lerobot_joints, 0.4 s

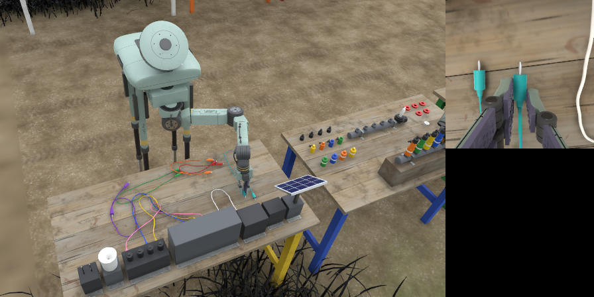R joints -72 93 78 98 -89 -93 -18, 744 212 879, 19 3 -98, -13 -99 -6, 14. Torso joints 597. Base. Camera 1762 -496 2399, -62 34 -71, 42 91 7
{"j1.pos": -72.4, "j2.pos": 93.3, "j3.pos": 77.8, "j4.pos": 98.3, "j5.pos": -88.5, "j6.pos": -92.6, "j7.pos": -18.0, "grip.pos": 11, "t1.pos": 597.4, "forward.pos": 0.0, "left.pos": 0.0, "turn_left.pos": 0.0}

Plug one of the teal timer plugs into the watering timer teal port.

{"j1.pos": -66.5, "j2.pos": 98.5, "j3.pos": 72.9, "j4.pos": 99.3, "j5.pos": -93.7, "j6.pos": -97.3, "j7.pos": -27.6, "grip.pos": 0, "t1.pos": 597.9, "forward.pos": 0.0, "left.pos": 0.0, "turn_left.pos": 0.0}
